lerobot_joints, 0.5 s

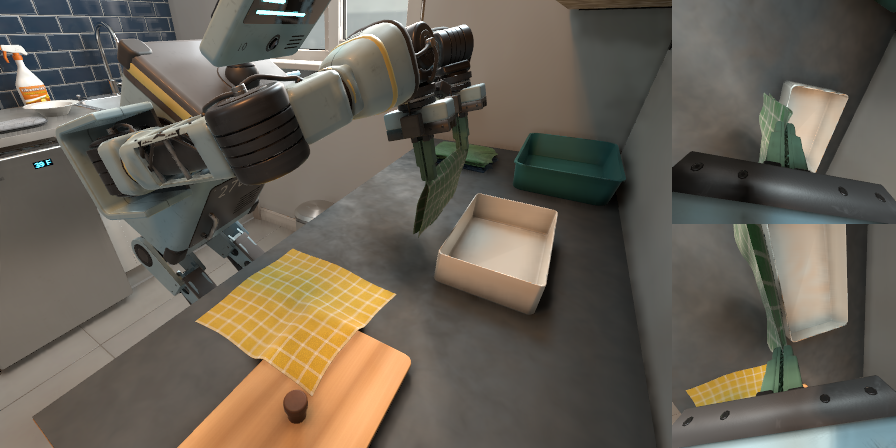R joints 140 10 -82 85 87 -100 -9, 554 -1 202, 30 -3 -95, 95 -11 30, 2. L joints 140 42 -83 96 91 -94 -44, 586 213 200, 29 -4 -96, 95 -13 30, 2. Torso joints 298. Base. Camera 650 -590 436, -38 77 -51, 90 44 -1
{"right_j1.pos": 140.0, "right_j2.pos": 10.0, "right_j3.pos": -81.7, "right_j4.pos": 85.0, "right_j5.pos": 87.4, "right_j6.pos": -99.7, "right_j7.pos": -8.8, "right_grip.pos": 2, "left_j1.pos": 139.8, "left_j2.pos": 41.7, "left_j3.pos": -83.5, "left_j4.pos": 95.7, "left_j5.pos": 91.2, "left_j6.pos": -93.8, "left_j7.pos": -43.6, "left_grip.pos": 2, "t1.pos": 298.3, "forward.pos": 0.0, "left.pos": 0.0, "turn_left.pos": 0.0}

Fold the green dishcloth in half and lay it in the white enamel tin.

{"right_j1.pos": 139.8, "right_j2.pos": 4.6, "right_j3.pos": -85.7, "right_j4.pos": 62.2, "right_j5.pos": 78.0, "right_j6.pos": -90.7, "right_j7.pos": -26.0, "right_grip.pos": 0, "left_j1.pos": 137.2, "left_j2.pos": 29.6, "left_j3.pos": -83.6, "left_j4.pos": 71.6, "left_j5.pos": 81.9, "left_j6.pos": -84.8, "left_j7.pos": -55.6, "left_grip.pos": 0, "t1.pos": 299.1, "forward.pos": 0.0, "left.pos": 0.0, "turn_left.pos": 0.0}
